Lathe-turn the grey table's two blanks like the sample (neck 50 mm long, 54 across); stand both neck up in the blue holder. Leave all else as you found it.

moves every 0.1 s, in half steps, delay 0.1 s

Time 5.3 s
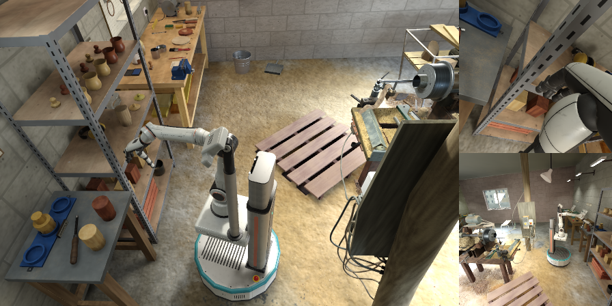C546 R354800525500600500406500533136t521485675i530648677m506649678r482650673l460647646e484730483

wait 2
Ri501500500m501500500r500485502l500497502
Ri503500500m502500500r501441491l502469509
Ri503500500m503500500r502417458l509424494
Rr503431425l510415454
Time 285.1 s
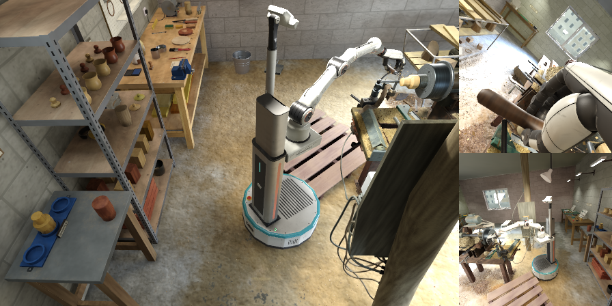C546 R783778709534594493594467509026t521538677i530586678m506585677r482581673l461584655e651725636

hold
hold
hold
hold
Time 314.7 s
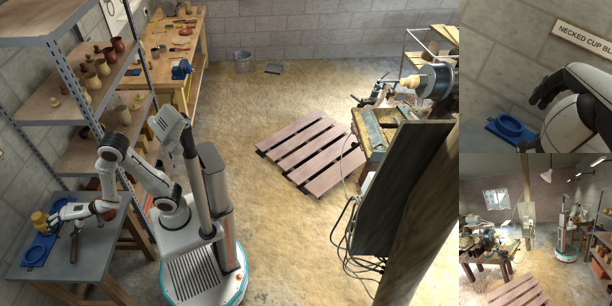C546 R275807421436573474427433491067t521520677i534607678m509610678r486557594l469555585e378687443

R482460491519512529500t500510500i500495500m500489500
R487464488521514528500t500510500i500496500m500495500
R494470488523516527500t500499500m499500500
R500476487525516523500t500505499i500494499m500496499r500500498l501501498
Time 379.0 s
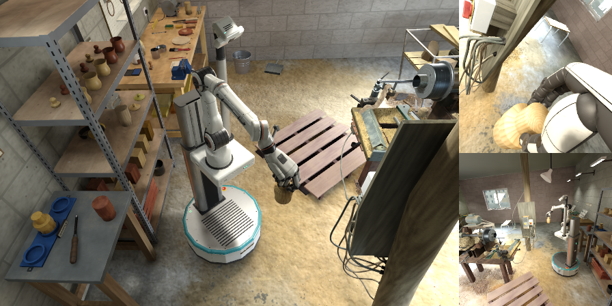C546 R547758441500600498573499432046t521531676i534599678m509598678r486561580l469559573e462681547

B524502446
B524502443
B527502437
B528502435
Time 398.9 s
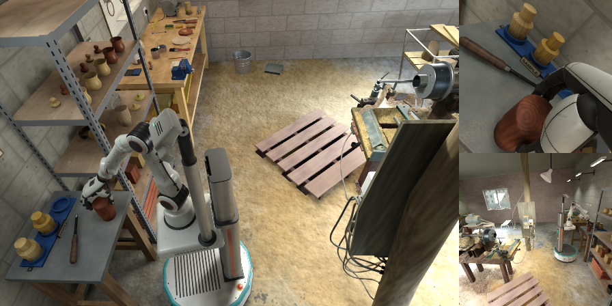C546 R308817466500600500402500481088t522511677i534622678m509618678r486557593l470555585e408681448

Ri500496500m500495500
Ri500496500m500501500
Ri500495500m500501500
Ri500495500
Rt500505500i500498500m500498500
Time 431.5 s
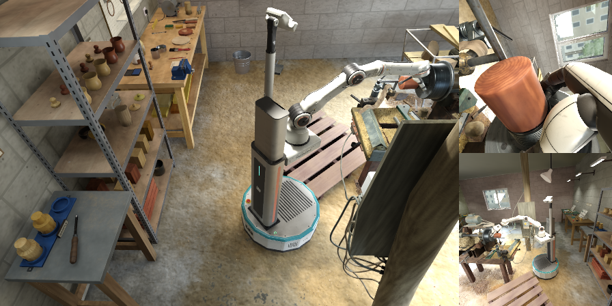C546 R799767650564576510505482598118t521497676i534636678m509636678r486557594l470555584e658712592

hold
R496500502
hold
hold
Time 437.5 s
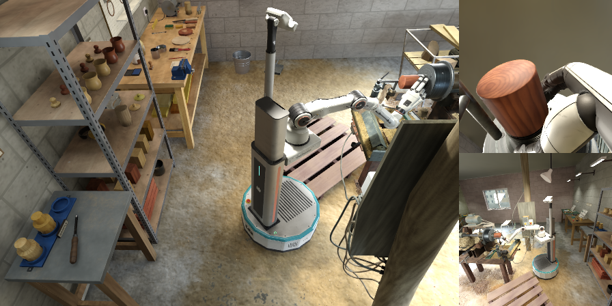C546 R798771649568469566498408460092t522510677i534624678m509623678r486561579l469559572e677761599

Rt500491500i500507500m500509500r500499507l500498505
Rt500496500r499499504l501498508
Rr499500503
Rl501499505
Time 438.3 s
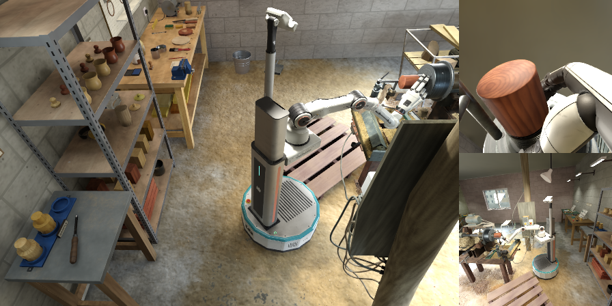C546 R798771649568469566498408460112t522499677i534633678m509633678r486558592l470556584e677761599

Rr500499502
hold
R491494496
R482492487501500502500
R469490473498500501500
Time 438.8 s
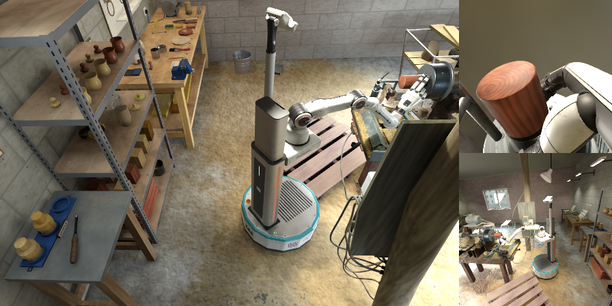C546 R796770648569470566498409460112t522499677i534633678m509633678r486557593l470556584e677757599

R452492455494498501500
R444496443489502501500
R443498446487508505500
R448500459486514507500
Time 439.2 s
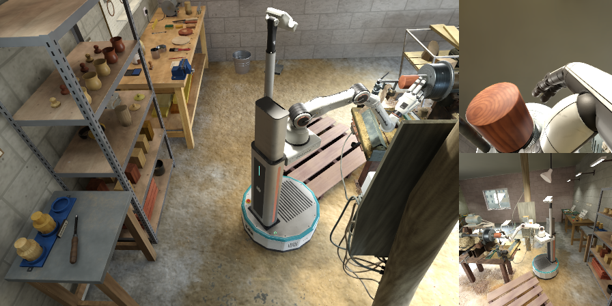C546 R787770638571475566499406465112t522499677i534633678m509633678r486557593l470556584e675746594

R455498469485522510500
R464498478486528512500
R470498486485528510500
R474500489483528511500
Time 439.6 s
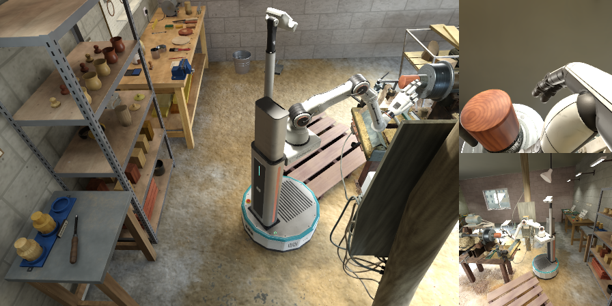C546 R778771631585490552502403477112t522499677i534633678m509633678r486557593l470556584e668726592

R477500489481530512500
R474498489480530510500
R474500489479528508500
R474500489478526509500
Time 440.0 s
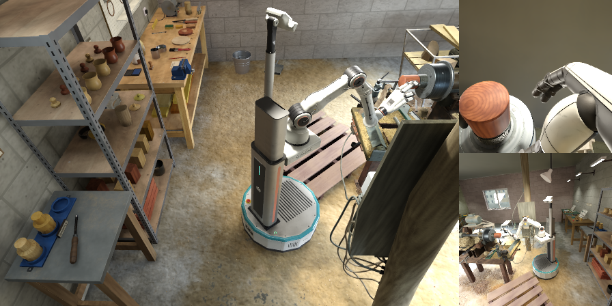C546 R773772628595503532506401491112t522499677i534633678m509633678r486557593l470556584e660715594

R476500488476526510500
R476500488475526508500
R474502489475524508500
R479502490481520507500
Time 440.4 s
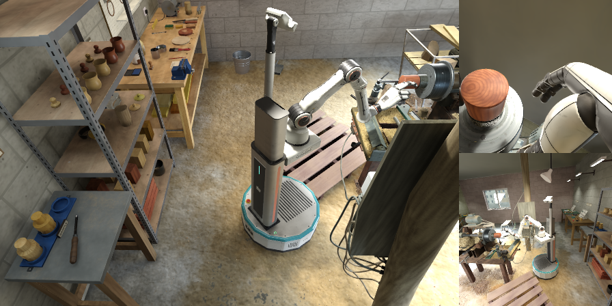C546 R769773624598514511513401507112t522499677i534633678m509633678r486557593l470556584e652707596

R488500495490510503500
hold
hold
hold
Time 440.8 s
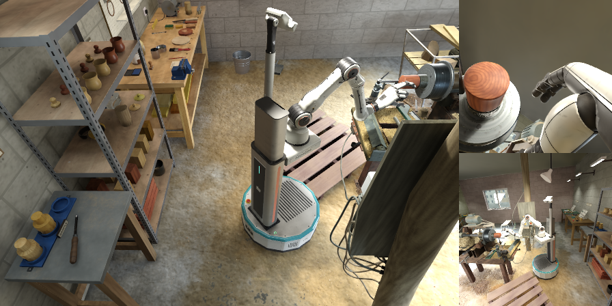C546 R767774623599516506515402511112t522499677i534633678m509633678r486557593l470556584e651705597

hold
hold
R499496498
hold
R499496498
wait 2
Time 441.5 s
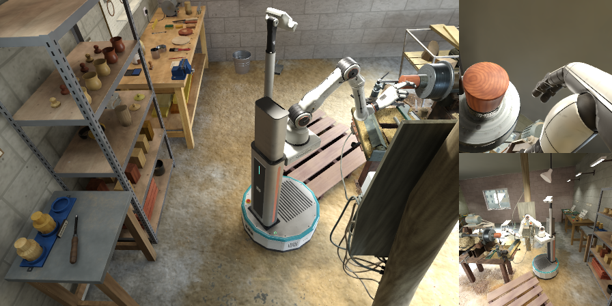C546 R768773623599516506515402511112t522499677i534633678m509633678r486557593l470556584e651705596

R493500495495506503500t500501500i500499500m500498500
R487502493487510505500t500507500i500493500m500492500
R485500492483512506500t500511500i500489500m500488500
R484502490483514506500t500511500i500489500m500488500
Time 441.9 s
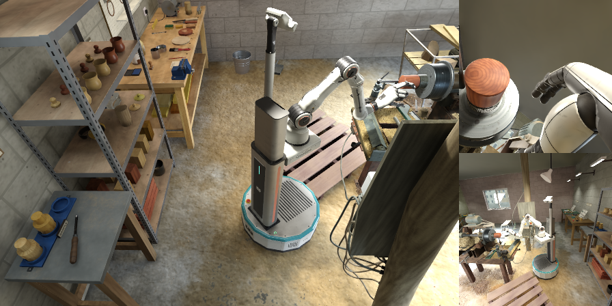C546 R766774621598519499519403518099t522506677i534626678m509625678r486557593l470556584e648703597

R481502489479516508500t500511500i500489500m500488500
R478504487473520509500t500510500i500489500m500488500
R475500486471520510500t500510500i500489500m500488500
R476502488472520512500t500510500i500488500m500488500
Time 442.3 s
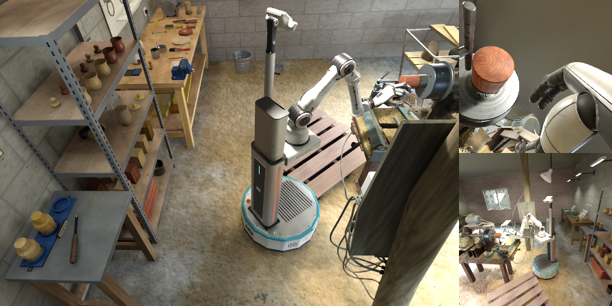C546 R761775618595523481528410533070t522519677i534612678m509610678r486557593l470556584e642698597

R478502487471520510500t500509500i500488500m500488500
R475504486471518510500t500510500i500487500m500489500
R474504484472518512500t500510500i500494500m500495500
R476502483471518513500t500510500i500495500m500497500
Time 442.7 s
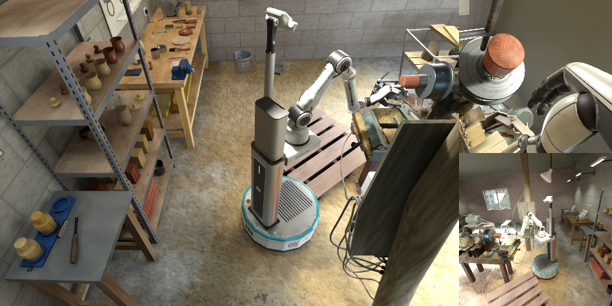C546 R757776614590525465539419544046t522529677i534598678m509597678r486557593l470556584e637695598

R477504485470516515500t500505499i500495499m500496499r500500499l500500499
R477506485471514514500t500501500i500498500m500499500r500500501l500500501
R477504485471514514500t500503499i500499499m500499499r500500501l501500500
R478506482470514515500t499502500i500502500m500502500
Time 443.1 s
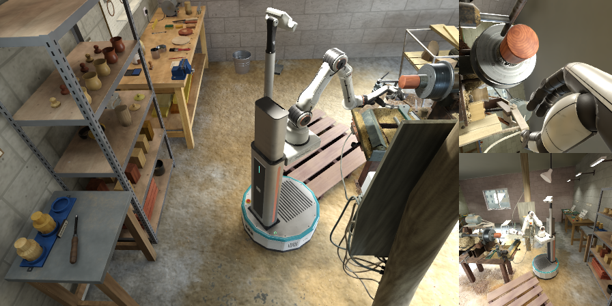C546 R751778610581523447555439557036t522536676i534594678m509594677r486557594l470556585e630691598

R478504482470512515500
R476504483471512517500
R475504481471512519500
R475506481471510519500
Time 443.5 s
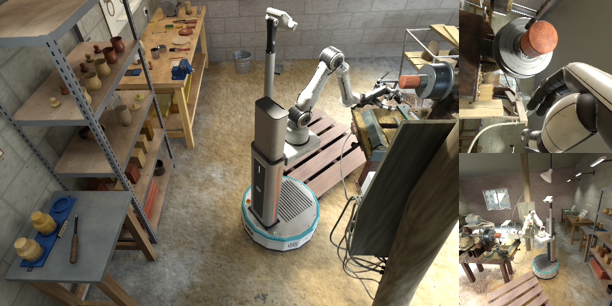C546 R746779605573519435567460563036t521538676i534595678m509595677r486557594l470556584e625689598

R477506480471508519500
R477506480471508519500
R475506481471508519500
R475506481471506522500
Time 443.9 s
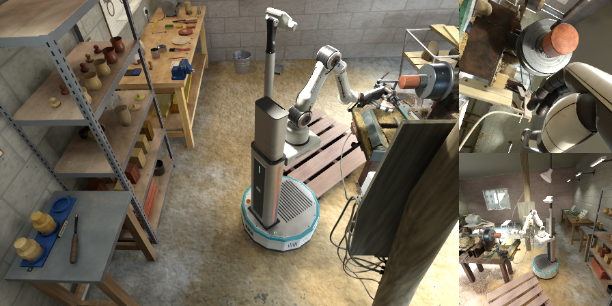C546 R740780601566513426575485565036t521538676i534595678m509595677r486557594l470556584e621687596

R474506480472504523500
R476506479473504523500
R476506479473504523500
R473506478473502523500
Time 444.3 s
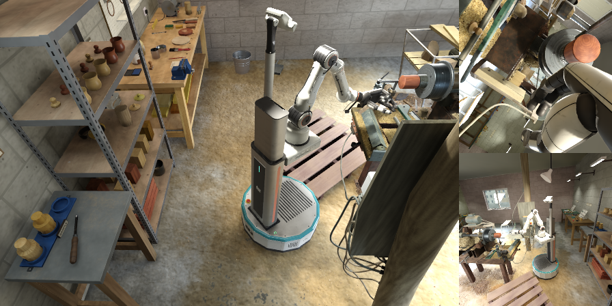C546 R735782597562508422577512563036t521538676i534595678m509595677r486557594l470556584e616685594

R473506478473500523500
R473506478474500524500
R473506478475498526500
R472506476475496526500
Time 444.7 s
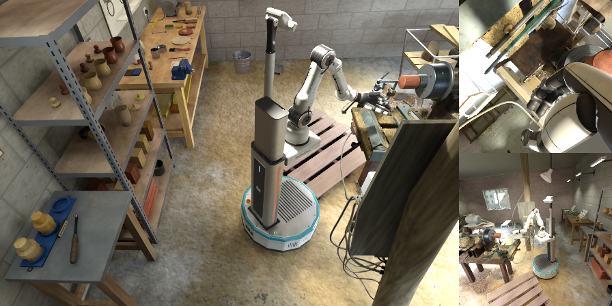C546 R729783592562503422571539558036t521538676i534595678m509595677r486557594l470556584e611683591

R471506474474496524500
R473504478478496523500
R477504480481496521500
R483502484486496516500
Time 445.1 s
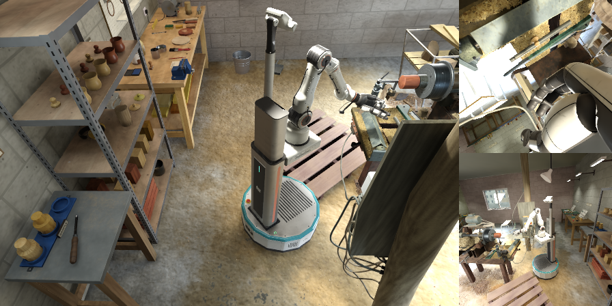C546 R723784587565500424560561552036t521538676i534595678m509596677r486557594l470556584e605681588

R490500489493498508500
R495500496
hold
hold
hold
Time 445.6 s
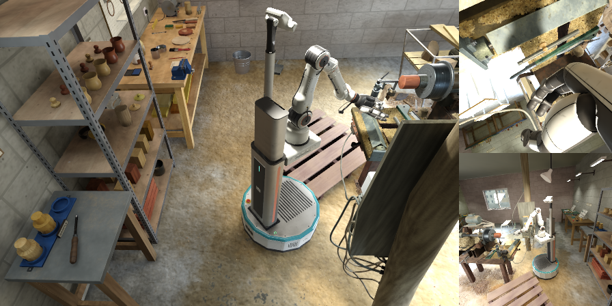C546 R722785586566500425558565550036t521538676i534595678m509596677r486557594l470556584e604681587

hold
R500500500
hold
R499500498
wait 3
B499500497
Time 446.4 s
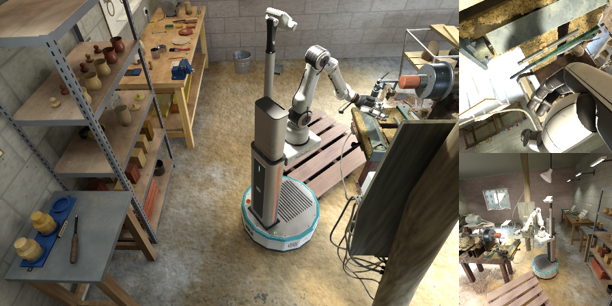C546 R722785586566500425558564550036t521538676i534595678m509596677r486557594l470556584e604681587

B497501489
B494503478
B491505467
B488506457
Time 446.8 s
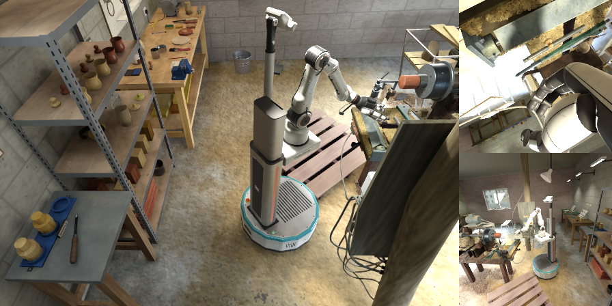C546 R721785579562500421560564547036t521538676i534595678m509596677r486557594l470556584e603681586

B486507447
B484509439
B482510432
B481510427
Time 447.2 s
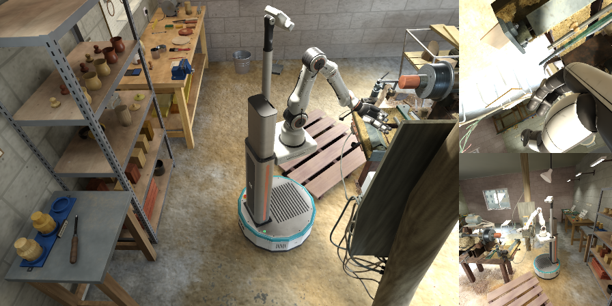C546 R713785554548500412567564537036t521538676i534595678m509596677r486557594l470556584e599681581

B481511425
B480511423
B480511422
B480511425
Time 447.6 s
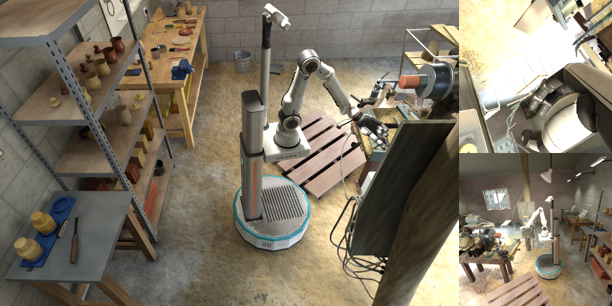C546 R695785524526500404574564520036t521538676i534595678m509596677r486557594l470556584e591681576

B482510431
B483509435
B485508441
B487507451
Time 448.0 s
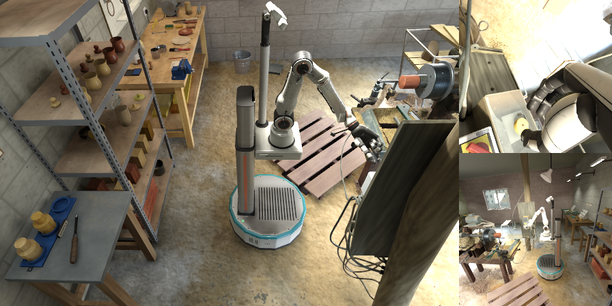C546 R674785500506500400576564505036t521538676i534595678m509596677r486557594l470556584e582681573

B490506461
B493504472
B496502484
hold
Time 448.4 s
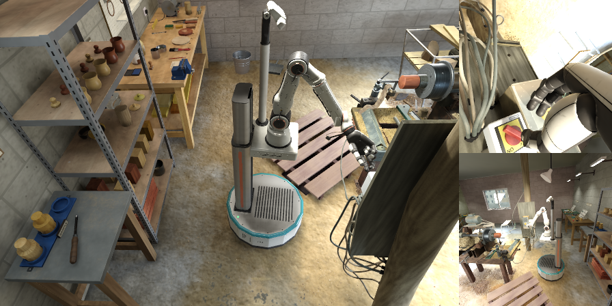C546 R661785490495500400576564496036t521538676i534595678m509596677r486557594l470556584e577681572

hold
R500500478 B500500500
R500500455
R498500443
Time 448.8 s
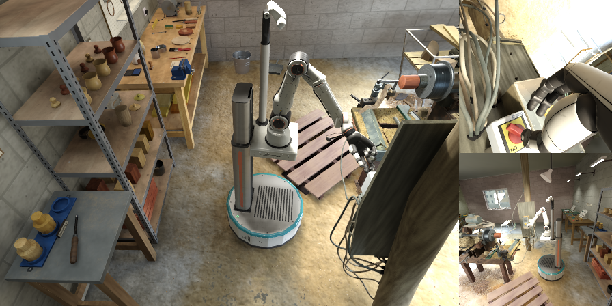C546 R661785485494500400576564496036t521538676i534595678m509596677r486557594l470556584e578681571

R499498445
R498498447
R497498454
R495500464
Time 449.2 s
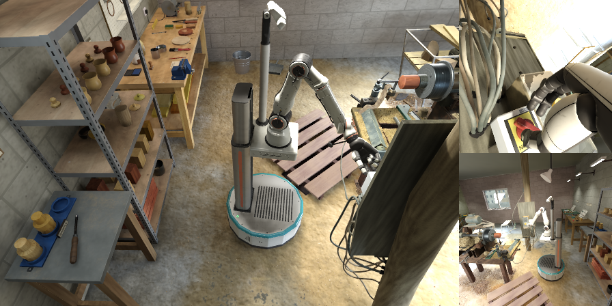C546 R661785474494500400576564496036t521538676i534595678m509596677r486557594l470556584e579682569

R495500473
R497498486
hold
hold
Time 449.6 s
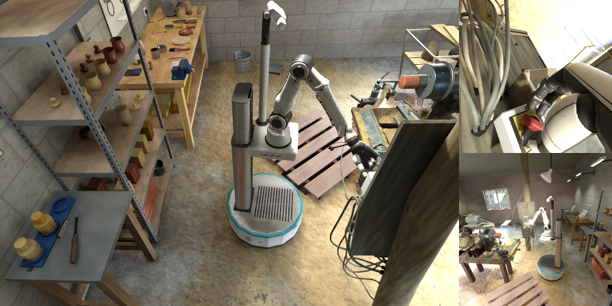C546 R660785470494500400576564496036t521538676i534595678m509596677r486557594l470556584e580682567

hold
hold
hold
R500498500
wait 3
Rt500504500i500496500m500496500
hold
Rt500504500i500496500m500496500
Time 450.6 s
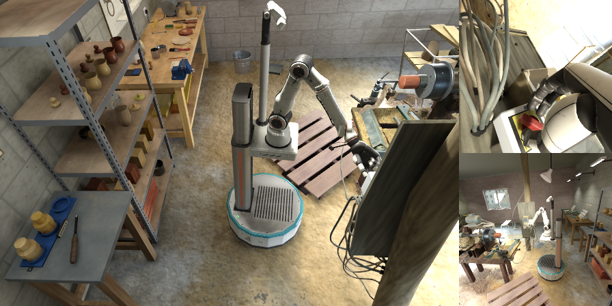C546 R660785470495500400576564496032t521540676i534593678m509593677r486557594l470556584e580682567

Rt500504500i500496500m500496500
Ri500496500m500496500
Rt500503500i500496500m500496500
Rt500503500i500496500m500496500
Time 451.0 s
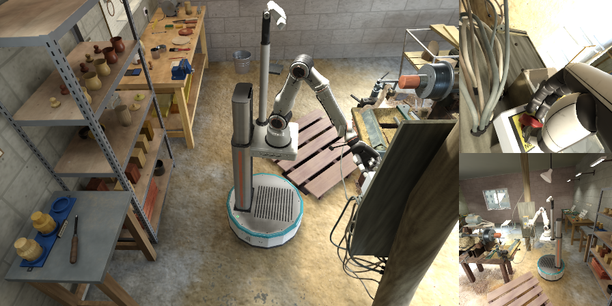C546 R660785470495500400576564496022t521545676i534588678m509588677r486557594l470556584e580682567

Rt500504500i500496500m500496500
Rt500504500i500495500m500496500
R498498501499500498500t500504500i500495500m500496500
R500500500499500485500t500504500i500495500m500496500
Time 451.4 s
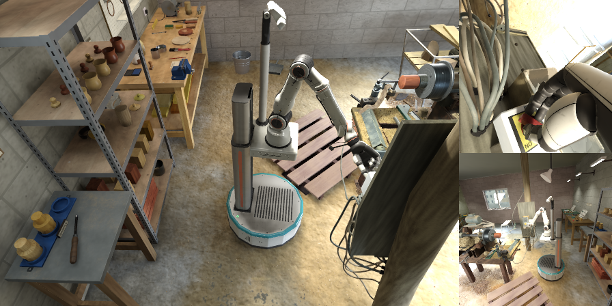C546 R660785470495500400577564496012t521549677i534582678m509583678r486557594l470556584e580682567

R500500500498500470500t500500499i500499500m501500500
R502502499497500463500t501510497i499496498m500496498r500500498l500500498
R502502499497500463500t503521492i498492496m499491495r500500496l500500496
R502502499498498465500t504529490i497488496m499487494r500500496
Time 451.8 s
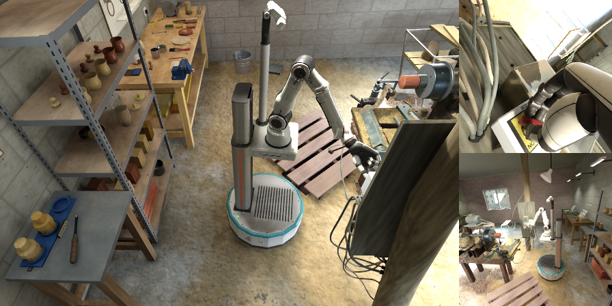C546 R661785470494500400590543495010t520549676i533578677m509583678r486557592l470556582e583683565

R504502500498498465500i498491497r500500496l501501496
R506502499497500463500t507528490m499486494r500500496l501501496
R506502499496500462500t509529490i499495498r500500496
R508500498496500462500m498485493r500501496l500501497
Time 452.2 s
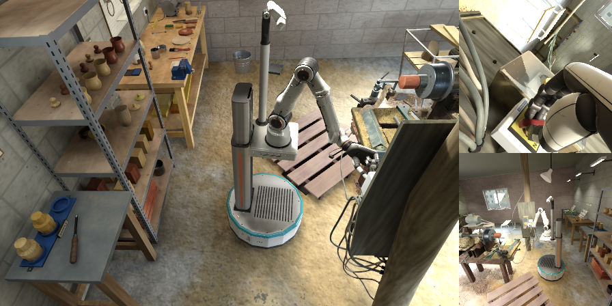C546 R661785470495501400598520495009t516549676i532574676m510584678r486557587l470557578e586684563

R508500498497500463500t512530490r500501496l500501497
R510498497496500462500
R510498497496500462500t515530489i500499499r499501496l500501497
R510496497494502462500
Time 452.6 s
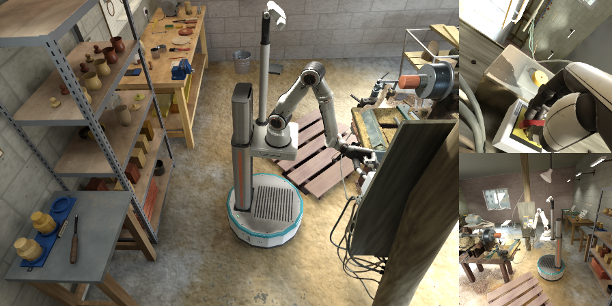C546 R662786470495501400599489495009t517549676i532575676m509583678r486558582l470558574e595689557

R508498498494502462500t512530489i499495498r499502498l500501498
R506498499494500462500
R506498499496500462500t509529489r500502499
R508498498496502462500
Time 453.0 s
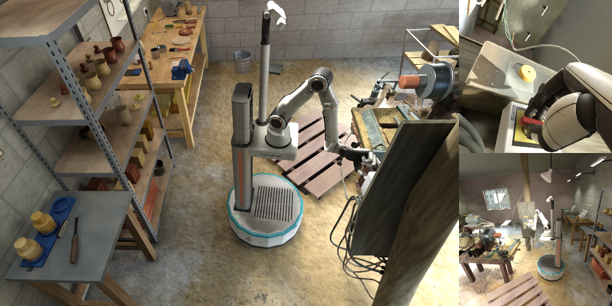C546 R663785470496501400594465496009t520550676i533577676m508583678r486559580l469559572e602693553

R508496498495502464500
R506496499495502464500
R506496499494502462500
R506496499494502462500
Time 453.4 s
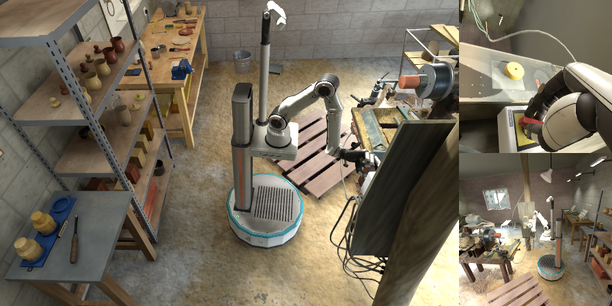C546 R664785470496501400578438496009t520550676i533577676m508582678r486560580l469559572e613701549

R506496499495502464500
R504500498498502479500t508528490i498490496m500489494r500501499
hold
hold
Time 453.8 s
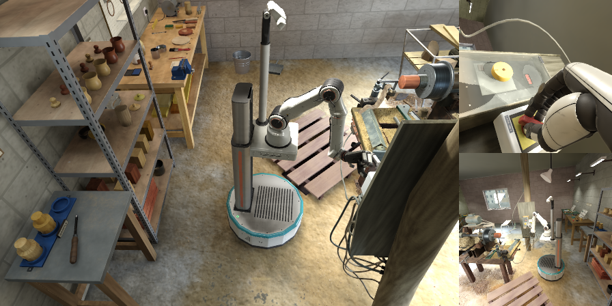C546 R665784470496501400567426497008t521550676i532578677m509582677r486561580l469559572e617705548

R504500498497502499500
hold
R500500500500500500500
hold
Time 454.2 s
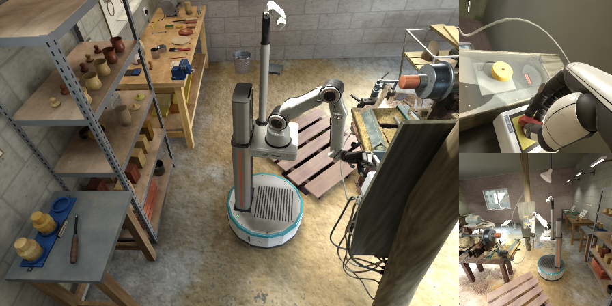C546 R665784470496500400567426497008t521550676i532578677m509582677r486561579l469559572e617705547

hold
hold
Rt506520494i499494498m499491496
Rt502506499i500498500m500497499
